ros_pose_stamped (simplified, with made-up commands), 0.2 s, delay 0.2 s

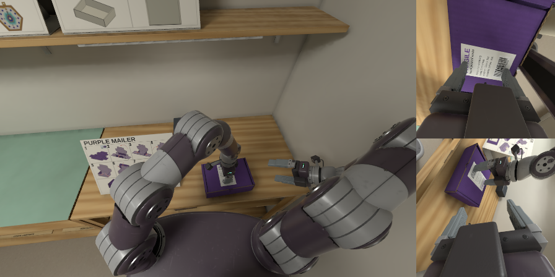R 316 -276 223, 38 76 -52, 24 47 85, 94. L 368 -85 95, 3 1 -100, -99 -17 -3, 80. Base. Head 0 52. Camera 17 -4 823, 61 0 -79, 0 -100 0
right_pose: {position: {x: 0.3157, y: -0.2756, z: 0.2230}, orientation: {x: 0.204, y: 0.849, z: 0.475, w: 0.112}}
right_gripper: {position: 0.0935}
left_pose: {position: {x: 0.3677, y: -0.0847, z: 0.0953}, orientation: {x: -0.764, y: 0.645, z: -0.006, w: 0.012}}
left_gripper: {position: 0.0803}
base: {forward: 0.0000, left: 0.0000, turn_left: 0.000}
head: {pan: 0.001, tilt: 0.908}

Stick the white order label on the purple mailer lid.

right_pose: {position: {x: 0.3152, y: -0.2750, z: 0.2231}, orientation: {x: 0.205, y: 0.849, z: 0.474, w: 0.112}}
left_pose: {position: {x: 0.3648, y: -0.0732, z: 0.0835}, orientation: {x: -0.764, y: 0.645, z: -0.005, w: 0.013}}
base: {forward: 0.0001, left: 0.0001, turn_left: 0.000}
